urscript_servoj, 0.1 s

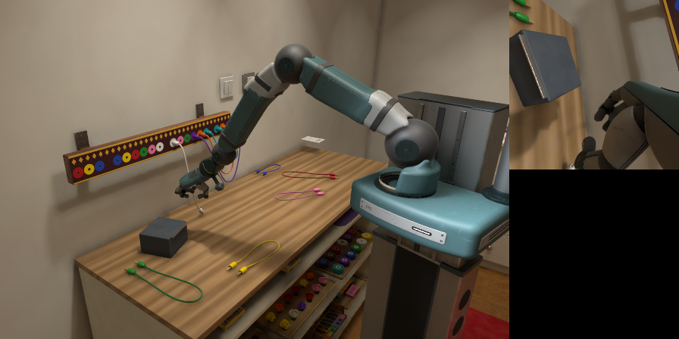R joints 69 55 91 -12 -37, 296 -622 937, -25 -34 -90, 77 -64 3, 16, tips 17 25 106, 18 69 107, 6 44 74. Torso joints 757. Base. Camera 849 430 1506, -57 -73 -37, -79 61 0
servoj([1.1962, 0.9662, 1.5961, -0.2063, -0.6444])
rq_move(212)
set_thumb([0.017, 0.025, 0.106])
set_index([0.018, 0.069, 0.107])
set_middle([0.006, 0.044, 0.074])
set_torso([0.757])
set_base([0.000, 0.000, 0.0000])

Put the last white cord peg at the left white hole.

servoj([1.2218, 1.0150, 1.6566, -0.4006, -0.9172])
set_middle([0.006, 0.043, 0.075])
set_base([0.000, 0.000, -0.0004])
